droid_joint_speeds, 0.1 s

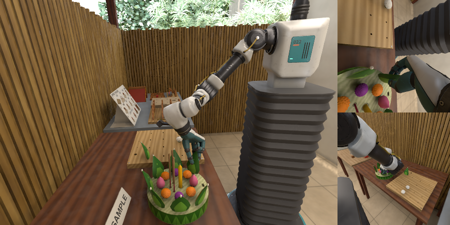R joints 13 42 81 66 -109 -159, 375 -443 74, 39 17 -91, -84 48 -27, 9, tips 15 35 124, 24 59 125, 6 59 125, -11 43 56, -22 42 51. Torso joints 448. Base. Camera 959 -391 493, -91 -23 -33, -23 97 -4

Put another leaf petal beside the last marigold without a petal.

[0.01, -0.03, -0.06, -0.05, 0.03, -0.06, 1.00, 0.000, 0.000, 0.000, 0.000, 0.000, 0.000, 0.000, 0.000, 0.000, 0.000, 0.000, 0.000, 0.000, 0.000, 0.000, 0.000, 0.000, 0.000, 0.00]
